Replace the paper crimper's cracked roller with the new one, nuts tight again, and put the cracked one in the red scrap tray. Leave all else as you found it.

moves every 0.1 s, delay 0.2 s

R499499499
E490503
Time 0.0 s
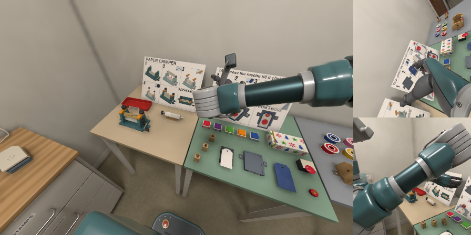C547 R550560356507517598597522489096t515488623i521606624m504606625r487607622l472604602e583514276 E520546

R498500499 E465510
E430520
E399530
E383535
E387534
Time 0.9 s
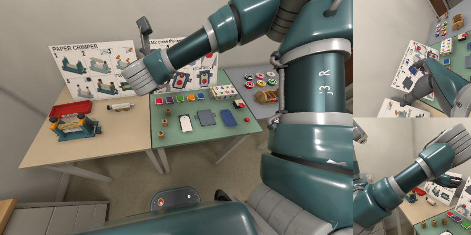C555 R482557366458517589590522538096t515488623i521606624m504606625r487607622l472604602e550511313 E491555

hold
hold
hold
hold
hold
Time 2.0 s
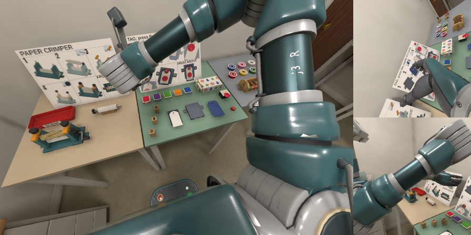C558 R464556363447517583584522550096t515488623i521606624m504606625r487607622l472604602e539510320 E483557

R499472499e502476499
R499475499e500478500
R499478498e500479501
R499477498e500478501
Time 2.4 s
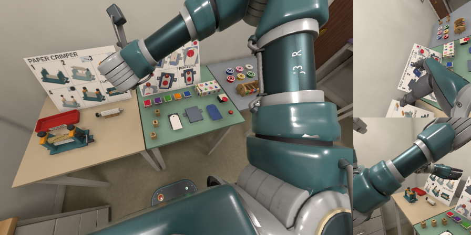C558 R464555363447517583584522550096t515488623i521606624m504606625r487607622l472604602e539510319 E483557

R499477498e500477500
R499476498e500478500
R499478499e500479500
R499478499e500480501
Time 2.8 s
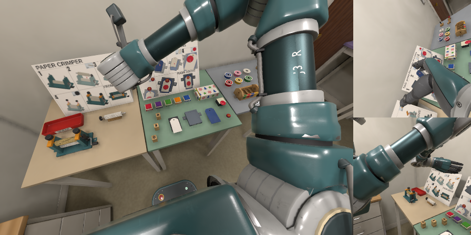C558 R464555363446517583584522550096t515488623i521606624m504606625r487607622l472604602e539510319 E483557

R500478499e500479501
R499476498e500477501
R499476498e500477500
R499476498e500478500
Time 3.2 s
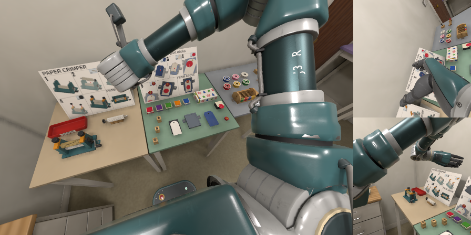C558 R464555363447517583584522550096t515488623i521606624m504606625r487607622l472604602e539509319 E483557

R499477498e501479500
R500479499e500480501
R499479498e500479501
R499477498e500478500
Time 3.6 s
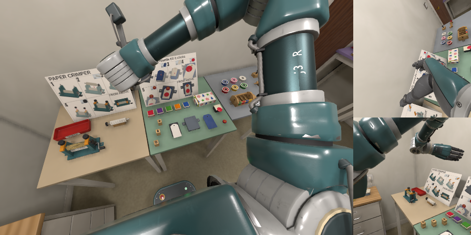C558 R464554363447517583584522550096t515488623i521606624m504606625r487607622l472604602e539510319 E483557

R499478498e500479500
R499478498e500480501
R499479499e500479501
R499480499e499480501
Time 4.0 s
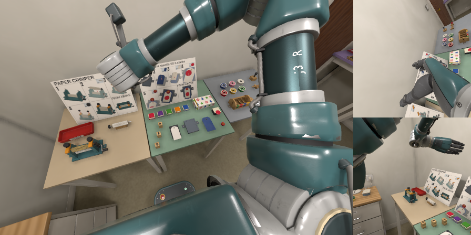C558 R464555363447517583584522550096t515488623i521606624m504606625r487607622l472604602e539510319 E483557

R499485498e498483502
R499490498e499489502
hold
hold
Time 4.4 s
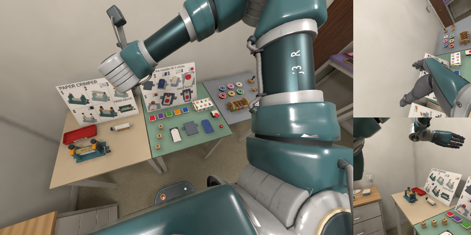C558 R464556363447517583584522550096t515488623i521606624m504606625r487607622l472604602e539510319 E483557

hold
B502503504
B507510514
B515520529
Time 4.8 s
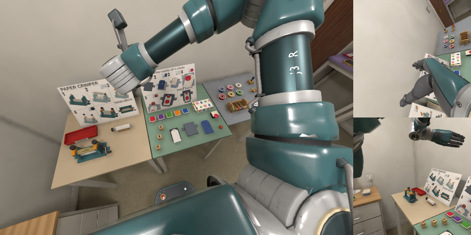C558 R464557363447517583584522550096t515488623i521606624m504606625r487607622l472604602e539511320 E483557

B523531545
B529542558
B534550568
B536555575
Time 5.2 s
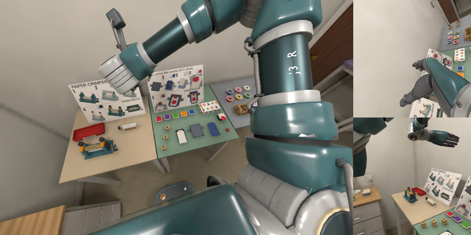C557 R463556363446517583584522550096t515488623i521606624m504606625r487607622l472604602e535511321 E483557

B538557579
B538558580
B537556578
B534553573
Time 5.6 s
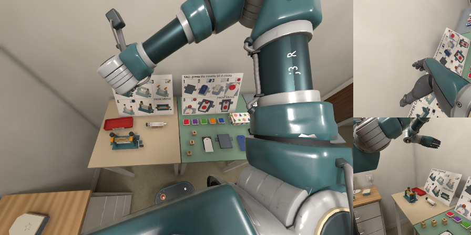C558 R463557363446517583584522550096t515488623i521606624m504606625r487607622l472604602e538511319 E483557

B531547565
B527539554
B521529541
R503499498 B513518526
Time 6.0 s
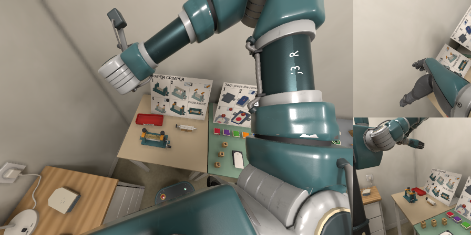C558 R464557362447517583584522550096t515488623i521606624m504606625r487607622l472604602e540511319 E483557

B505507511
hold
hold
hold
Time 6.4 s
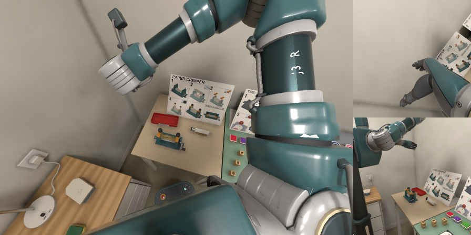C558 R465556362447517583584522550096t515488623i521606624m504606625r487607622l472604602e541510319 E483557

hold
hold
hold
hold
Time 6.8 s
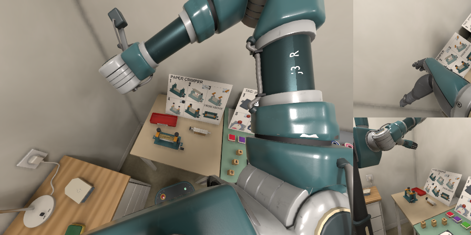C558 R464556363447517583584522550096t515488623i521606624m504606625r487607622l472604602e538511320 E483557

hold
hold
hold
hold
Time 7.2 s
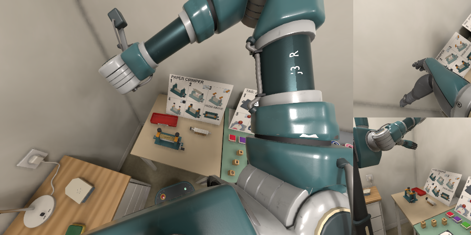C558 R464556363447517583584522550096t515488623i521606624m504606625r487607622l472604602e539511320 E483557

Ri501500500r500492501l500499501
Ri502500500m501500500r500462496l502480507
Rm502500500r502438471l505448498
Ri502500500m502500500r503449450l507439471
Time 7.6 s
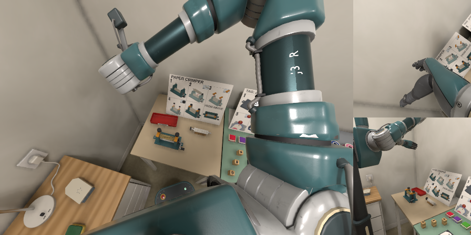C558 R464556363447517583584522550096t515488623i521606624m504606625r487604622l472604602e539511320 E483557

Rr503477453l505462452
Rl502489465
Rr500500492l500501484
hold
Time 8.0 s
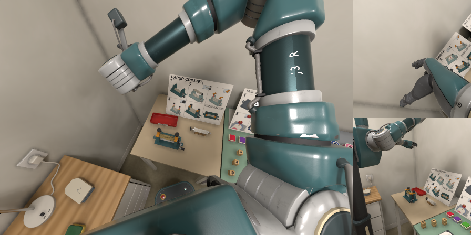C558 R464556363447517583584522550096t515488623i524605624m506606625r490540575l479538576e539511320 E483557

R499507497497500502500t500505501i500491501m500494500r500500499l500500497
R498520494491499506500t500511501i500486501m500489500
R497536490484498511500t500512501i500487500m500488500
R496547486478498515500t500513500i500489500m500488500
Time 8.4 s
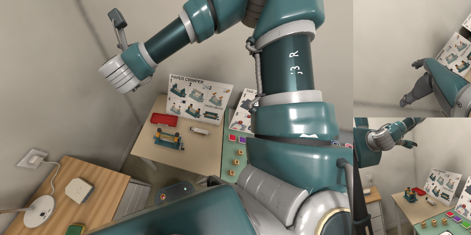C558 R464557363446517583584523549096t515489623i524602625m506605625r490540567l479539560e539511320 E483557

R495555480473498519500t500512500i500488500m500488500
R492559473469498522500t500513500i500488500m500488500e521539513
R490558466466499524500t500512500i500495500m500488500e525540511
R488553460464500525500t500504500i500495500m500495500e526542508
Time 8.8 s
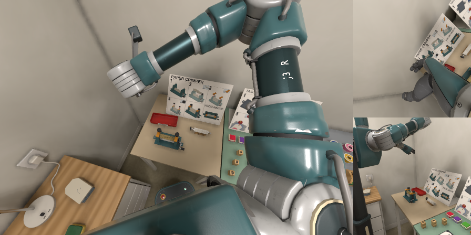C558 R463572359441527576577547543070t515504624i524587625m506590625r490540566l478539559e544522325 E483557

R487545456464501526500t500503500m500495500e527543505
R484535454465501527500t500503500e528543502
R482524452465501528500t500510499i499495499m500494499r500500499e528540499
R480515451465501528500t500501500i499500500m500499500r499500500e526540496
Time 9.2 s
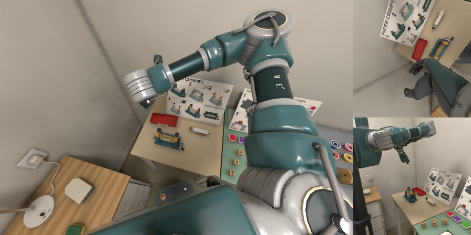C558 R458597342428538558550586506047t515515624i524576625m506578625r490540566l478539559e553539328 E483557

R478504452465501529500t500499500i500501500e525536494
R477494453465501530500
R477481457466502530500
R478473460466502530500r501500500
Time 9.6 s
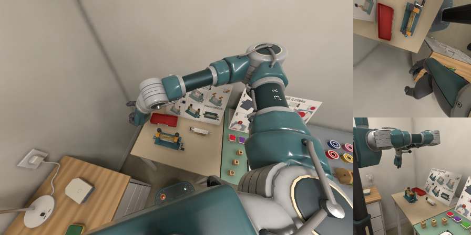C558 R450604323416532543514591461040t515519624i523575625m506575625r490540566l478539559e562555327 E483557

R479464466467502531500e514531490
R482456471467502532500e512528490
R486450478468502532500e510526490
R490445485468503533500e507527490
